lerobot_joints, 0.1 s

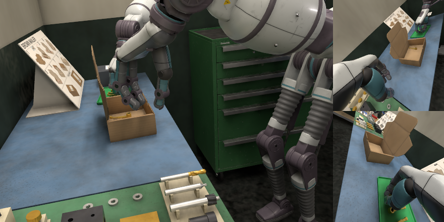R joints 89 54 -92 97 70 -37 9, 740 -215 875, 1 -1 -100, 78 63 0, 2, tips 21 44 152, 29 61 154, 6 72 154. L joints 69 37 -23 73 70 -85 -39, 838 355 1030, -1 0 -100, -64 77 1, 27, tips 21 -34 153, 30 -82 154, 6 -82 155. Torso joints 516. Base. Camera 1034 920 1243, -36 -85 -38, -91 41 -9
{"right_j1.pos": 89.3, "right_j2.pos": 53.8, "right_j3.pos": -92.5, "right_j4.pos": 96.6, "right_j5.pos": 70.5, "right_j6.pos": -37.5, "right_j7.pos": 9.3, "right_grip.pos": 2, "right_thumb_x.pos": 21.4, "right_thumb_y.pos": 44.3, "right_thumb_z.pos": 152.5, "right_index_x.pos": 29.2, "right_index_y.pos": 61.5, "right_index_z.pos": 153.6, "right_middle_x.pos": 5.8, "right_middle_y.pos": 72.4, "right_middle_z.pos": 154.5, "left_j1.pos": 68.5, "left_j2.pos": 37.1, "left_j3.pos": -23.3, "left_j4.pos": 73.0, "left_j5.pos": 69.6, "left_j6.pos": -84.7, "left_j7.pos": -38.8, "left_grip.pos": 23, "left_thumb_x.pos": 21.3, "left_thumb_y.pos": -34.3, "left_thumb_z.pos": 153.4, "left_index_x.pos": 30.1, "left_index_y.pos": -82.0, "left_index_z.pos": 154.4, "left_middle_x.pos": 5.6, "left_middle_y.pos": -81.6, "left_middle_z.pos": 154.7, "t1.pos": 516.0, "forward.pos": 0.0, "left.pos": 0.0, "turn_left.pos": 0.0}

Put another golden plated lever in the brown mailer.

{"right_j1.pos": 90.0, "right_j2.pos": 54.3, "right_j3.pos": -92.0, "right_j4.pos": 97.4, "right_j5.pos": 71.0, "right_j6.pos": -38.6, "right_j7.pos": 9.3, "right_grip.pos": 0, "right_thumb_x.pos": 21.5, "right_thumb_y.pos": 50.8, "right_thumb_z.pos": 150.6, "right_index_x.pos": 29.4, "right_index_y.pos": 60.0, "right_index_z.pos": 152.7, "right_middle_x.pos": 6.5, "right_middle_y.pos": 67.1, "right_middle_z.pos": 152.4, "left_j1.pos": 68.5, "left_j2.pos": 37.2, "left_j3.pos": -23.3, "left_j4.pos": 73.1, "left_j5.pos": 69.6, "left_j6.pos": -84.7, "left_j7.pos": -38.7, "left_grip.pos": 22, "left_thumb_x.pos": 21.5, "left_thumb_y.pos": -34.4, "left_thumb_z.pos": 153.4, "left_index_x.pos": 30.1, "left_index_y.pos": -81.8, "left_index_z.pos": 154.4, "left_middle_x.pos": 5.7, "left_middle_y.pos": -81.6, "left_middle_z.pos": 154.7, "t1.pos": 516.0, "forward.pos": -0.1, "left.pos": 0.1, "turn_left.pos": 0.0}
